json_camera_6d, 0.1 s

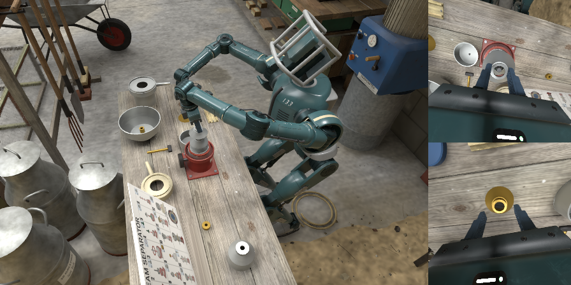R -163 -189 1614, -1 68 74, 36 69 -63, 60. L -67 -68 1252, 20 63 75, 25 71 -66, 34. Base. Camera 1854, 1 -68 -74
{"right": {"position": [-0.163, -0.189, 1.614], "rotation": [0.935, -0.258, 0.245, 0.356, 0.691, -0.630], "gripper": 0.060}, "left": {"position": [-0.067, -0.068, 1.252], "rotation": [0.947, -0.321, 0.012, 0.250, 0.711, -0.657], "gripper": 0.034}, "base": [0.000, 0.000, 0.000]}

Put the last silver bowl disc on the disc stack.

{"right": {"position": [-0.163, -0.190, 1.614], "rotation": [0.935, -0.258, 0.245, 0.356, 0.690, -0.630], "gripper": 0.060}, "left": {"position": [-0.069, -0.050, 1.271], "rotation": [0.947, -0.319, 0.015, 0.251, 0.713, -0.655], "gripper": 0.023}, "base": [0.000, 0.000, 0.000]}
